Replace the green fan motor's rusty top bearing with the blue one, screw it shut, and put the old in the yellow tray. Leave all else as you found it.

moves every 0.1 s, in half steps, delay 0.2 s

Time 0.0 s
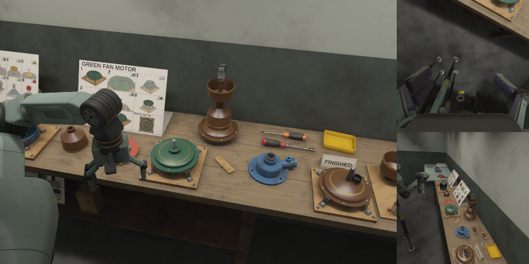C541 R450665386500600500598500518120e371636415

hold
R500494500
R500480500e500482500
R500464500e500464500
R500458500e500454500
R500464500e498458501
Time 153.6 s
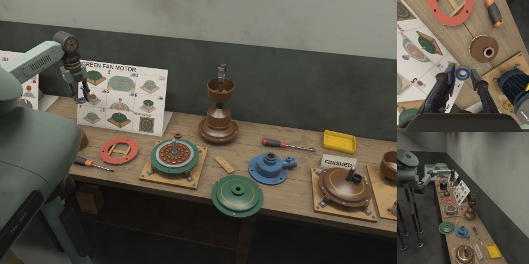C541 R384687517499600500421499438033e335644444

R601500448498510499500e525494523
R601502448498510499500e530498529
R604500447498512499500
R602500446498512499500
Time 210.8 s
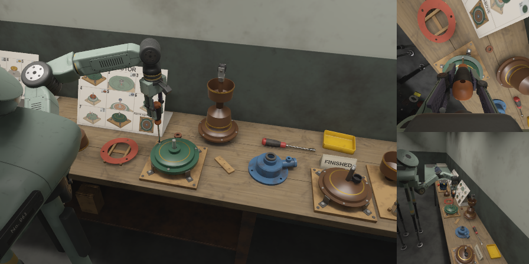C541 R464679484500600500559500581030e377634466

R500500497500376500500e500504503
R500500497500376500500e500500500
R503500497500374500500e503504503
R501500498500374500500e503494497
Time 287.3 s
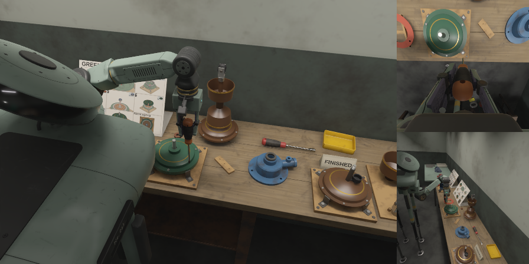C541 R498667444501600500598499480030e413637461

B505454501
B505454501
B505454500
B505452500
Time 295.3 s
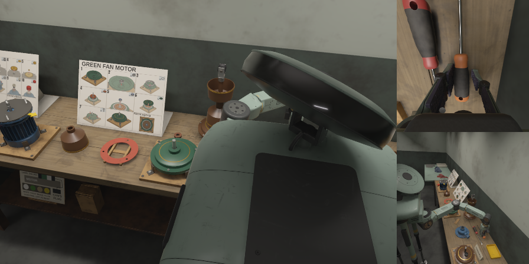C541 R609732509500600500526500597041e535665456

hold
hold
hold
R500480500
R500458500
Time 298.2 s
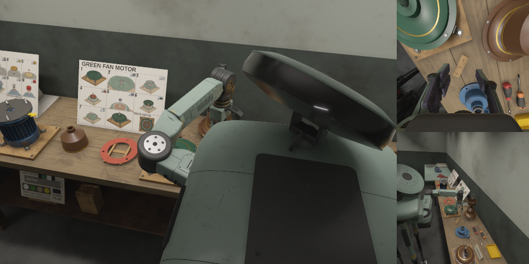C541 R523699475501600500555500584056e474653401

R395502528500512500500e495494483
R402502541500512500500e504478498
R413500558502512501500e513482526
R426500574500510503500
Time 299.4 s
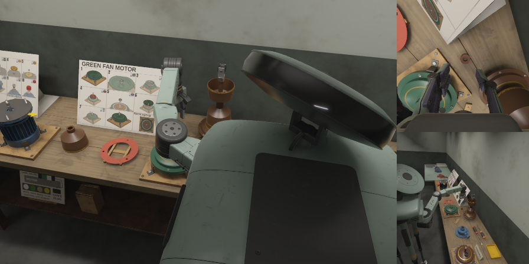C541 R481710511501600499571500571056e484658421

R502536504
R502520501
R502506501
hold
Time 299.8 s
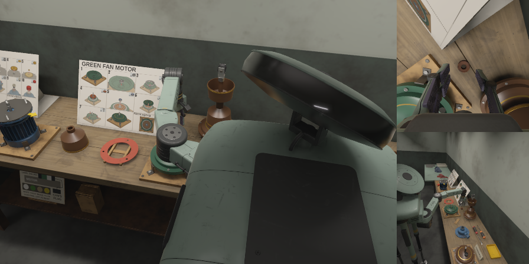C541 R481720513500600500571500571056e484664423

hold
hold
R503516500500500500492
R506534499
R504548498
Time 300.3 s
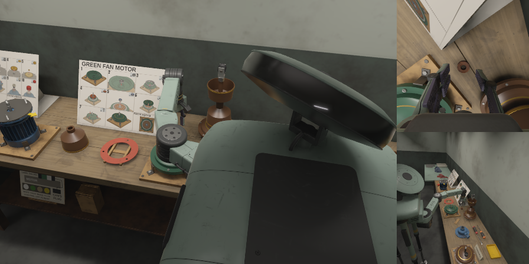C541 R481720513500600500570500571056e483664423

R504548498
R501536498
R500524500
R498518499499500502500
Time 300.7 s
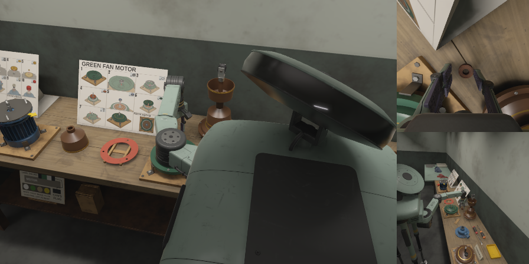C541 R482729513500600500571500571048e483668422

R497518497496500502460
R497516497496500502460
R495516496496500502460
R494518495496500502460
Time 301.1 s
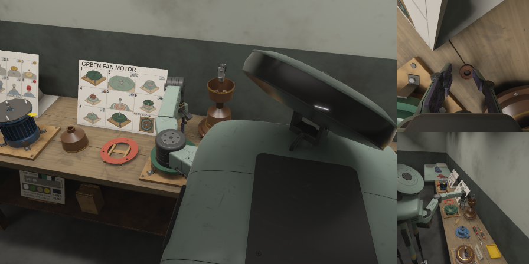C541 R482729513501600502571498571045e483669422

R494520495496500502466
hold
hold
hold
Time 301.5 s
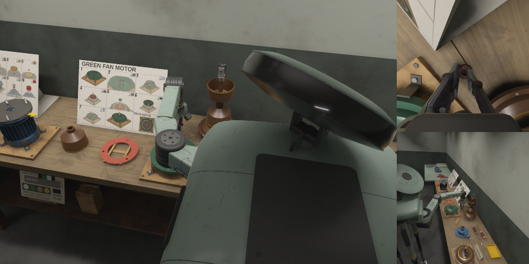C541 R481729513500600501571499571011e482669422

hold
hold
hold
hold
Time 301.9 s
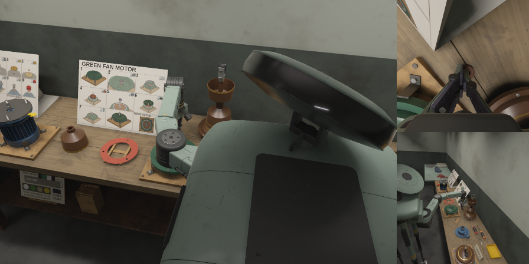C541 R482730513500600500571500571000e483669423

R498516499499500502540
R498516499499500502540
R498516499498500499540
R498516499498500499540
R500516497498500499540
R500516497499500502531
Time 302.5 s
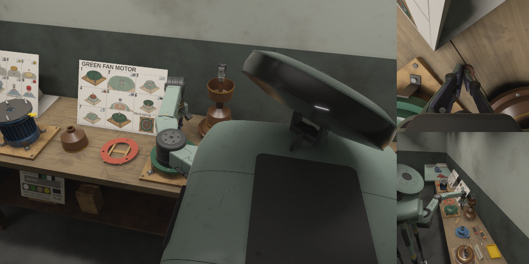C541 R482730513500600500571500571011e483669423

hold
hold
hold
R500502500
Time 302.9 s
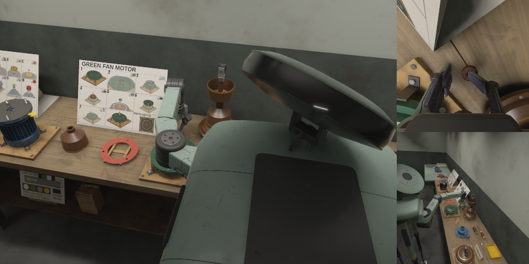C541 R482731513500600500571500571052e483669422

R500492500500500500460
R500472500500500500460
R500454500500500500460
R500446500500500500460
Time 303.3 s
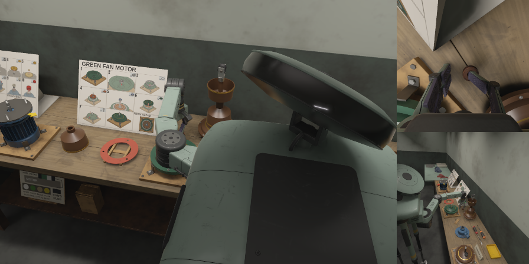C541 R482731513500600500571500571052e483669422

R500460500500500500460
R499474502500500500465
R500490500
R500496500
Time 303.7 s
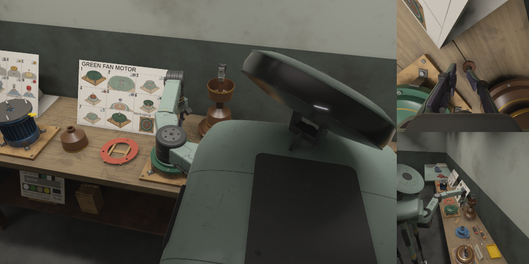C541 R482721513500600500571500571023e483665422

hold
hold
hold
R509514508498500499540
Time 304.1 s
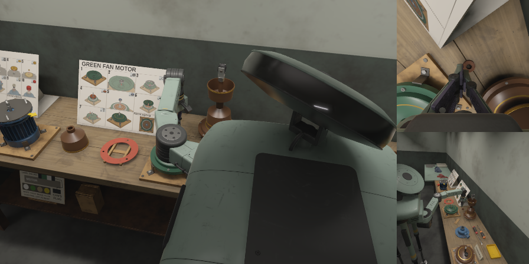C541 R482720513500600500571500571000e483664422

R517530517498500499540
R517546517500500500540
R511550509502500501540
R506540502500500500539
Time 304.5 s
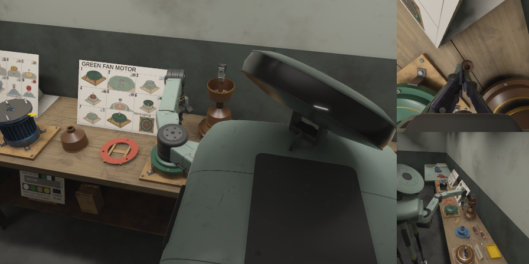C541 R483723514501600500571500570002e485665424

R502526501
R500520500499500502490
R498518499499500502490
R498516499500500500460
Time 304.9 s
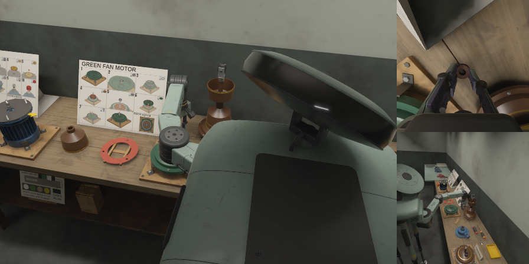C541 R485729516500600500571500570032e485669425

R500514500501500498460
hold
R498518499
hold
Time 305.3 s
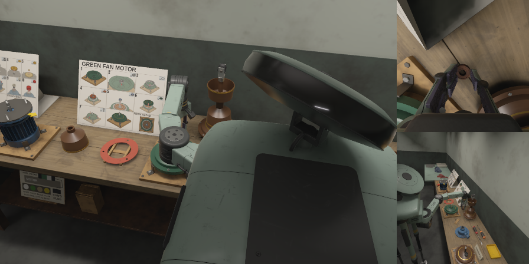C541 R485729516499600500571500570031e485668425

hold
hold
hold
R498514499498500499540
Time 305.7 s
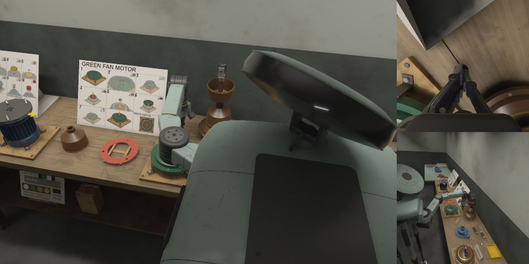C541 R485730516500600500571500570000e485669425

R500514500498500499540
R500514500500500500540
R498516499499498502540
R497518497497498500540
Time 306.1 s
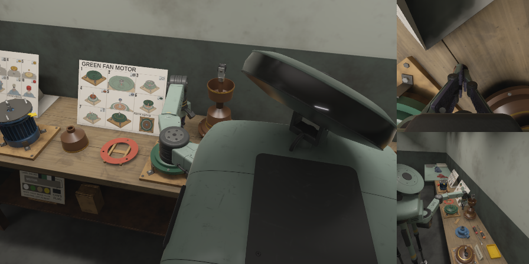C541 R485730516500600500571500570003e485669425

R497516497497500500533
hold
R500514497
hold
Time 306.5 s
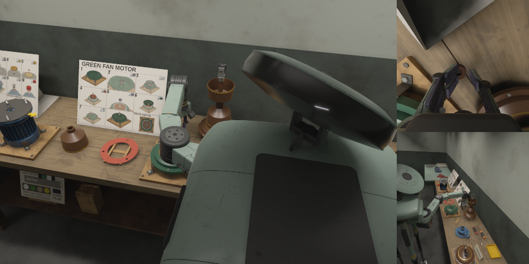C541 R485730516500600500571500571042e485669426

hold
R501498498501500498460
R501478498501500498460
R500458500501500498460
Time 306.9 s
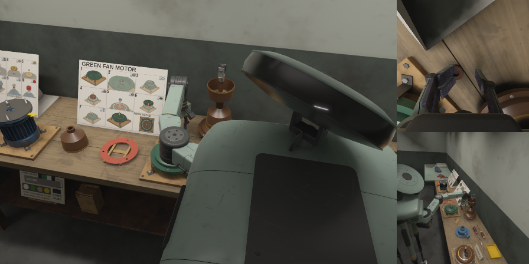C541 R485731516499600500571501571053e485669426

R500448500500500500460
R500456500500500500460
R500474500
R499490502
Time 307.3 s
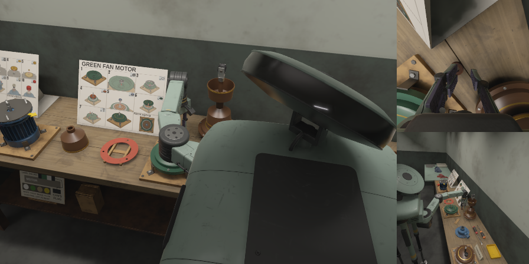C541 R485724515500600500571500571029e485665425

hold
hold
hold
R492500491500500500540
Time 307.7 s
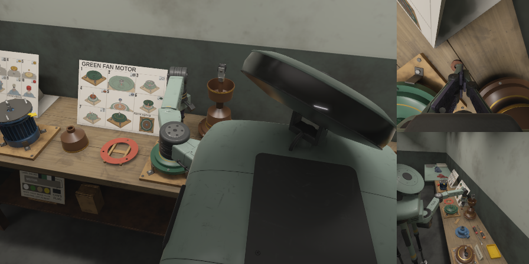C541 R485720516500600500571500571000e486664425

R483500483500500500540
R483500483500500500540
R491500492498500499540
R498500499498500499540
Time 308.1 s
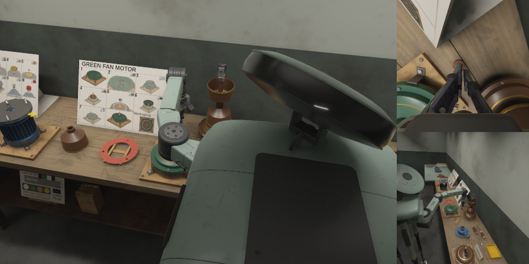C541 R483720514500600500571500571006e484664424

R500500500500500500533
hold
hold
hold
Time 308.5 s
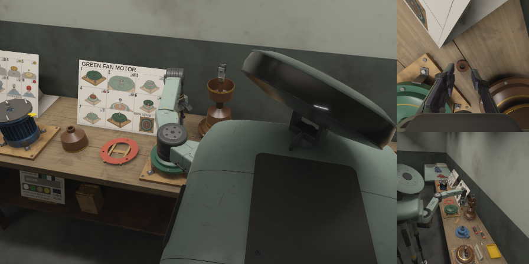C541 R482720513500600500571500571040e484664423

R500518500500500500492
R500536497
R500548497
R500546497
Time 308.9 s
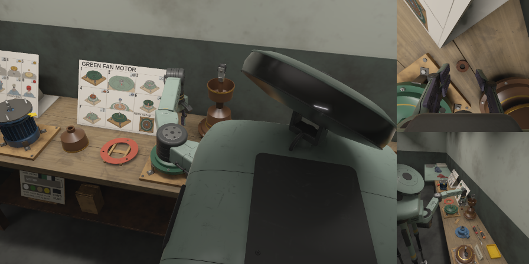C541 R482721513500600500571500571054e484664423

R498536499
R500524500
R500512500
hold
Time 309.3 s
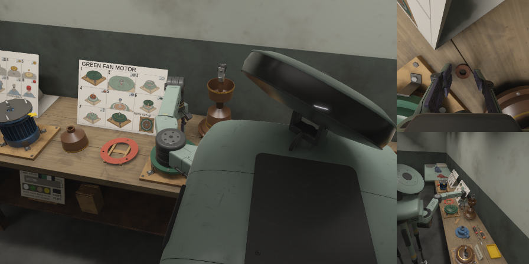C541 R482730513500600500571500571048e483669422

hold
R500500500500500500460
R500500500500500500460
R500500500500500500460
R500500500500500500460
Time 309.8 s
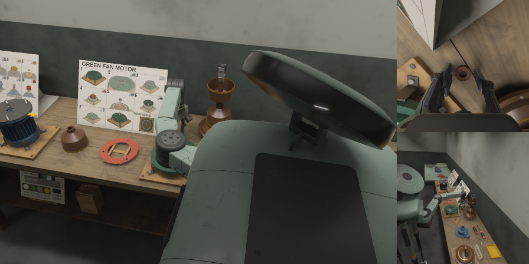C541 R482732513500600500571500571047e483669422

R500500500500500500465
hold
hold
hold
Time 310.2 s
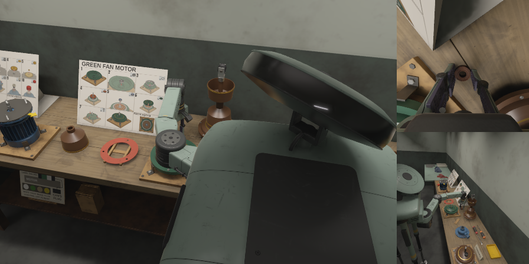C541 R482732513500600500571500571033e483669422

hold
hold
R500478500
R500454500
R501426496
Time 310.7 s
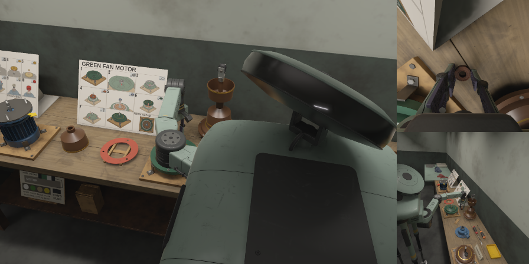C541 R482731513500600500571500571032e483669422

R505414491
R508398481500502500500
R517398467500506500500
R526414446498508499500
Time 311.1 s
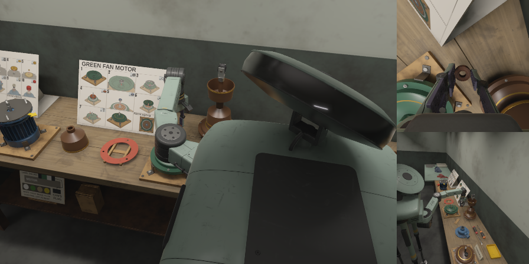C541 R482716511500600500571500571032e483663421

R535430425498510499500
R545456407498512499500
R553478401498514499500
R566496407497516497500
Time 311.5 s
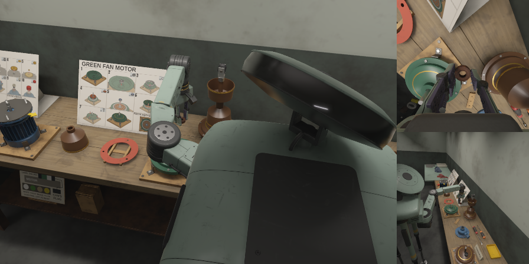C541 R488699499499600501575500566032e479653412

R576500420497518497500
R590502431497522497500
R597500445498522499500
R608502457498522499500
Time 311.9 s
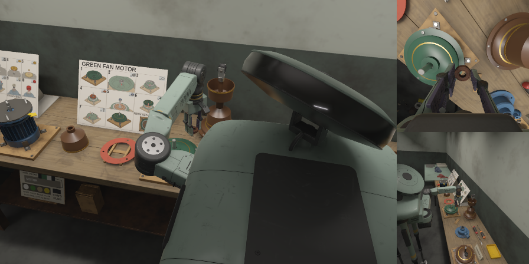C541 R502697481499600501582500557032e473651397

R611502469498522499500
R613500479498522499500
R615500486498522499500
R618500488500524497500
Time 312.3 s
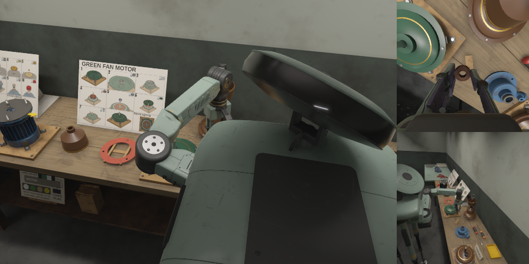C541 R524697472499600500590501543032e473650398

R616502491500524497500
R616500491500522497500
R613500492500522500500
R616500491500522500500
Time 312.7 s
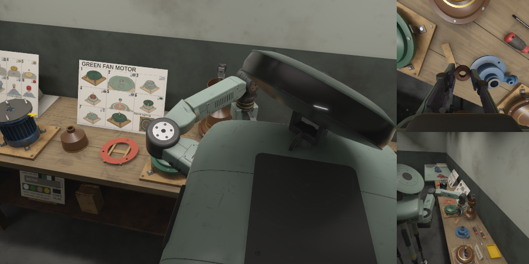C541 R548698470500600500596500528032e479648410

R616500491500522500500
R613500492500522497500
R613500492500522497500
R613500492501522498500
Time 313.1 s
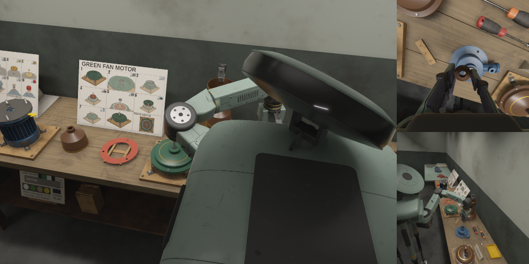C541 R572697468499600500599501512032e490645425

R616500491501522498500
R615498496501522498500
R614500500500522500500
R613500507500522500500
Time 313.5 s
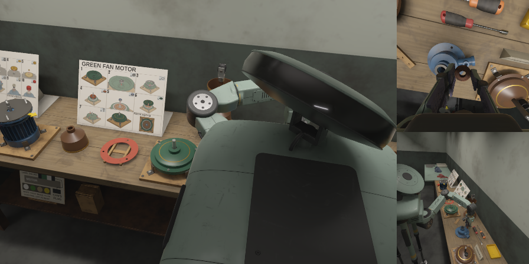C541 R595698466500600500600500496032e507644439

R613500517501522498500
R611498529500520497500
R606500538501518498500
R602500550501516498500
